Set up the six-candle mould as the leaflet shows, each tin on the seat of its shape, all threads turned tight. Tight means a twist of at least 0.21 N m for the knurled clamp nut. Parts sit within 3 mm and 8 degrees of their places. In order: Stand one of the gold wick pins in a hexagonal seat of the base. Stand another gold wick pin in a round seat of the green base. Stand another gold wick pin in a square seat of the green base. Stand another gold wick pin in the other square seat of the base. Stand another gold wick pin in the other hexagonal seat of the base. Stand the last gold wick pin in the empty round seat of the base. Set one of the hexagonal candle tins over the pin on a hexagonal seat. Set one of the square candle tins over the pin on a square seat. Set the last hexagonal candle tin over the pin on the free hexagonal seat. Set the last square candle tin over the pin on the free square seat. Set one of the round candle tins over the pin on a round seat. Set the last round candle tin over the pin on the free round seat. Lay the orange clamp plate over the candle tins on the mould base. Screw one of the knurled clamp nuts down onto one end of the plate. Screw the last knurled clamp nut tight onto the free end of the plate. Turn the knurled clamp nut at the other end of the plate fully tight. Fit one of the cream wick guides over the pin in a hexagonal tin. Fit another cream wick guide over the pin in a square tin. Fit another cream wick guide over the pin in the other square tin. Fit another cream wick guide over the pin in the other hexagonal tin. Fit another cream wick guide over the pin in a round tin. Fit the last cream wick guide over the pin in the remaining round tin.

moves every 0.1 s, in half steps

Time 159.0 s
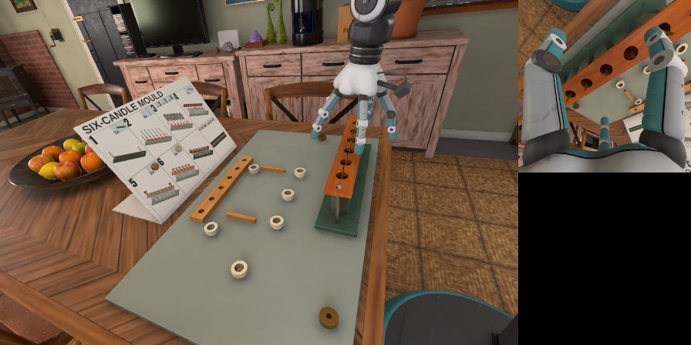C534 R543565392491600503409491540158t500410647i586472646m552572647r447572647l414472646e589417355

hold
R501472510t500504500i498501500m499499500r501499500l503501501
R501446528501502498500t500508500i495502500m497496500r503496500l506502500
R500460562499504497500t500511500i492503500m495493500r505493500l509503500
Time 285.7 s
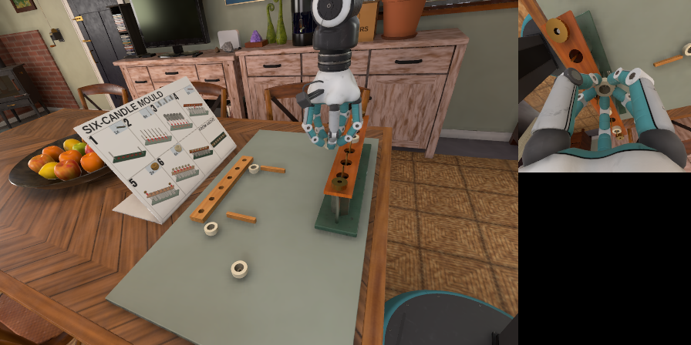C534 R528564381499600499514501599026t500479646i520493646m512517646r487517645l480493646e583419351

R568454542501504498500
R552482533501504498500
R536510522
R519516511t500506497i493503497m495493497r505492496l507503497
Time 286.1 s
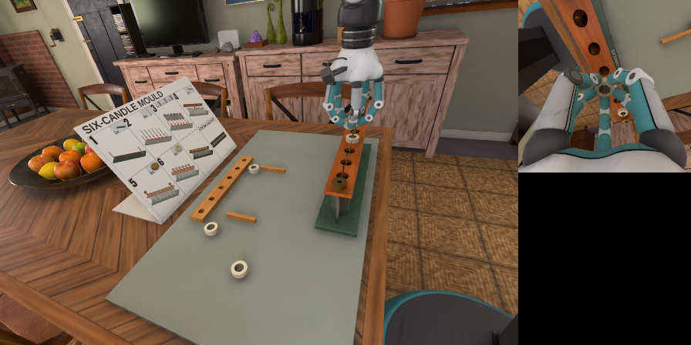C534 R542558389500600500517500599026t500479646i520493646m512517646r487517645l480493646e591416351

R507508504t500505498i495503498m496495498r504494497l505503498
hold
Ri494502497m496494497
hold
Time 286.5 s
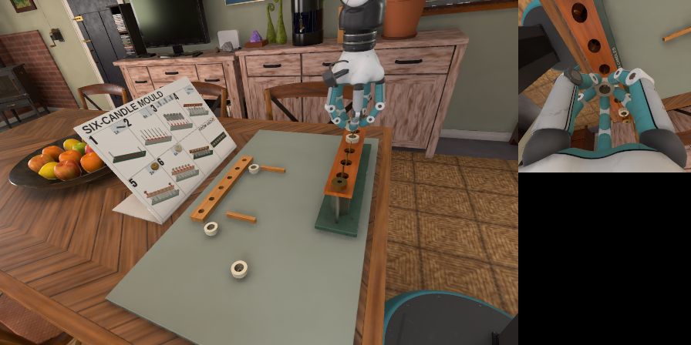C534 R542559389500600500517500599027t500479646i521493646m513518646r487518646l479493646e590416352

hold
hold
R503524499
R504544500
